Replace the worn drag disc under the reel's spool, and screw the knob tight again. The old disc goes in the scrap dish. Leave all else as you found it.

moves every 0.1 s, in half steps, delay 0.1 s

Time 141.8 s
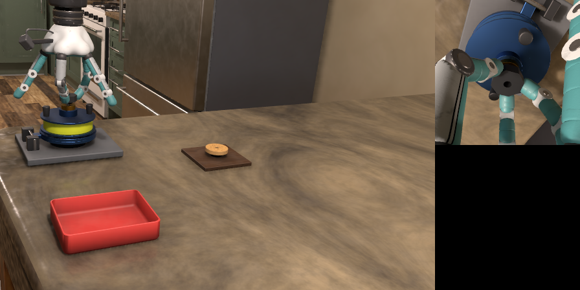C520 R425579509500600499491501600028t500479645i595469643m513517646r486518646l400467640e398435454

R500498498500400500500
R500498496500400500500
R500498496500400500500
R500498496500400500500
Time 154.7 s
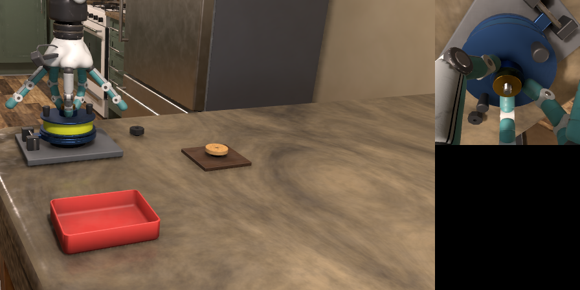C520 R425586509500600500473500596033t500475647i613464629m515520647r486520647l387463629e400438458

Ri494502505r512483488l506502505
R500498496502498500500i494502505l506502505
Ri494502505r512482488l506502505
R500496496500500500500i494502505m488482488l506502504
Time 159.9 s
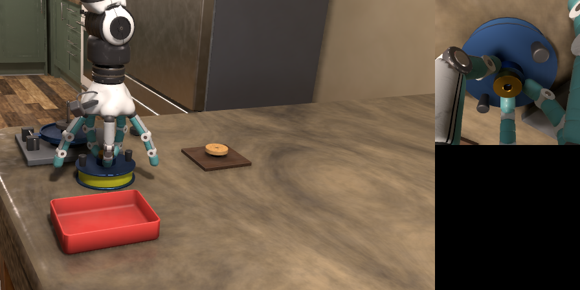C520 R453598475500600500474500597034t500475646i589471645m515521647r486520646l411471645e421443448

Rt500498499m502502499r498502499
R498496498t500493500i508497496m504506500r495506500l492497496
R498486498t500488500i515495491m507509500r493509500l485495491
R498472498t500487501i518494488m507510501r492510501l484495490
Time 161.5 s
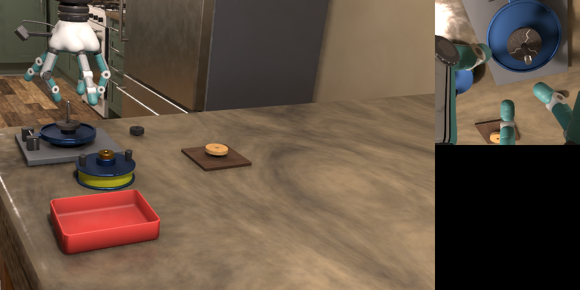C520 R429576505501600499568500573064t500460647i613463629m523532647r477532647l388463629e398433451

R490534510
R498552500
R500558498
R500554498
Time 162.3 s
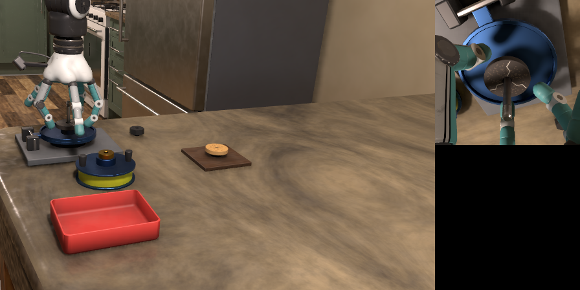C520 R425594509500600500572500569064t500460647i613463629m523532647r477532647l388463629e402443463

hold
hold
Rt500502500m499499500r501499500
Rt500505500m497496500r503496500
R500498498t500505500
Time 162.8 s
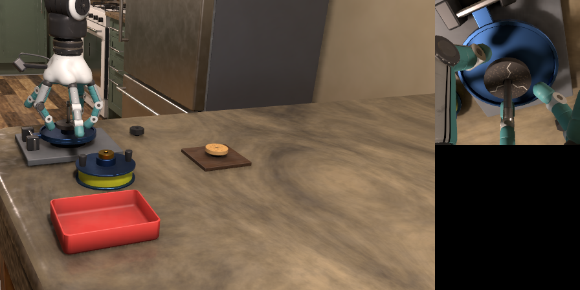C520 R425594508500600500572500569062t500461647i613463629m523532647r477532647l388463629e402443463

Rt500505500m497496500r503496500
Rt500505500m497496500r503496500
Rt500505500m497496500r503496500
Rt500509497i498501502m496494498r505494498l501501502
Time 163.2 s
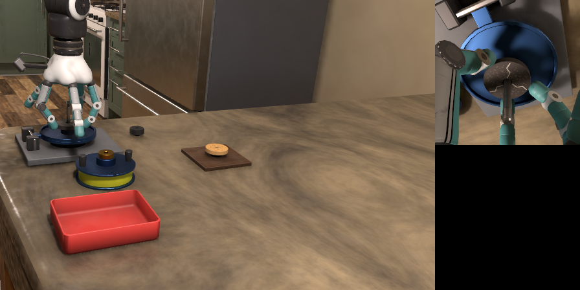C520 R425594509500600500572500569050t500467647i613463629m519527647r480527647l388463629e402443463

Rt500518491i494502505m490486493r510486493l505502504
Rt500522489m488484491r512484491l506502505
R500496498t500518491i494502505m490485492r510485492l508503507
R500484498500498500500i494502505l505502504
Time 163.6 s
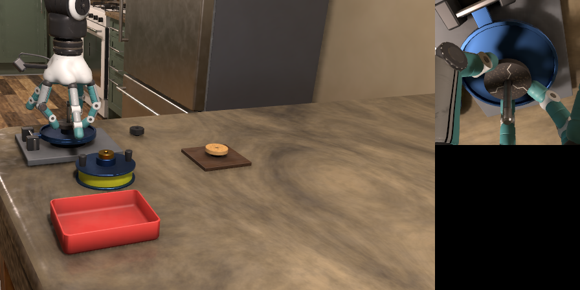C520 R425594509500600500572500569045t500471646i608465633m518525646r482525646l395466636e402443463

R500470496t500518491i494502505l503501502
R500454496500500500500t500519491i494502504m490485492
R500444498i494502504r511485492l501500500
R502440498i494502504
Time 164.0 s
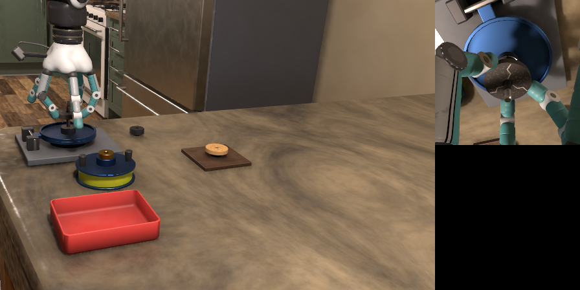C520 R425586508500600500572500570045t500470646i601467639m518525646r482525646l402468641e401439459

R502444496i493502504
R504456488i493502504
R509468474
R523480450500502500500i496502502
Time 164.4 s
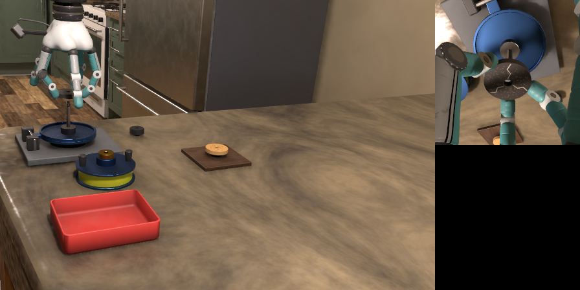C520 R426576507500600500572500570045t500470646i593469643m518525646r482525646l405469643e397433452

R534490427500504500500
R542500409500506500500
R544508403500508500500
R544514401500508500500
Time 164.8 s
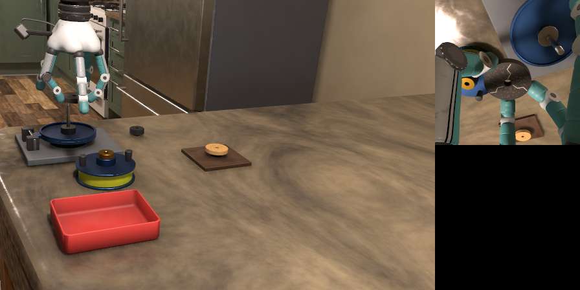C520 R434575490500600500574500567045t500470646i590471645m518525646r482525646l405469643e399429443

R544518401498506498500
R544520401498506498500
R546522403500508500500
R546522403500508500500
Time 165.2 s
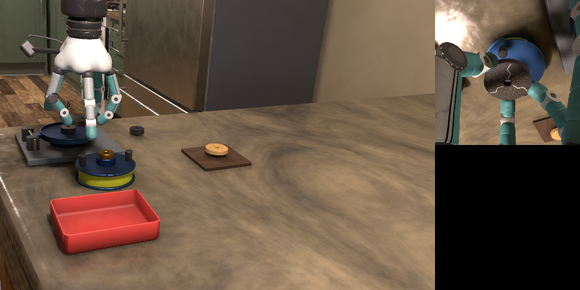C520 R444579469500600500578500563045t500470646i590471645m518525646r482525646l405469643e405428436

R544524401498506498500
R544526403498506498500
R542528405498508500500
R540528409500508500500
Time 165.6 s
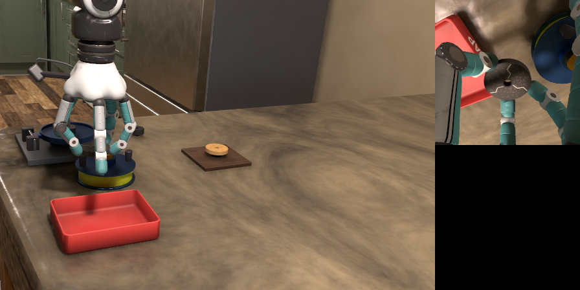C520 R454585448500600500581500558045t500470646i590471645m518525646r482525646l405469643e414430429

R538528415500506498500
R533526429
R525522445
R515516466i499500500m489485492r510484492
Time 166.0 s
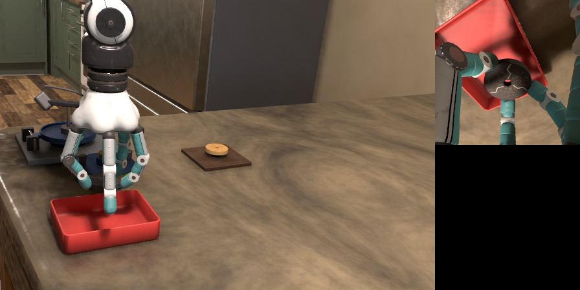C520 R461591431500600501583500555045t500470646i590471645m518525646r482525646l405469643e424434421

R508512482
R502504492
R500500496
hold
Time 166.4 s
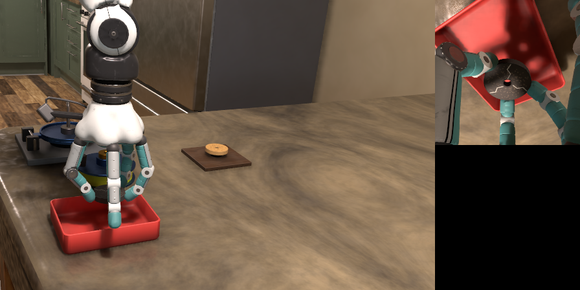C520 R463593427500600500583500555045t500470646i589471645m517525646r482525646l405469643e427436419

hold
hold
hold
R498498500
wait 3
R498510498
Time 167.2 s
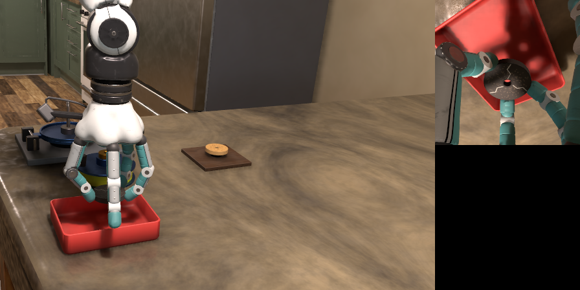C520 R463593427500600500583500555045t500470646i589471645m517525646r482525646l405469643e427436419

R496522496
R498534496
R500540498
R500538498
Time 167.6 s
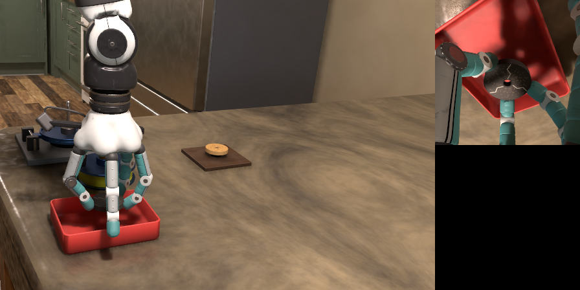C520 R463598427500600500583500555045t500470646i589471645m517525646r482525646l405469643e431439420

R498530498
R498520498
R498512498
hold
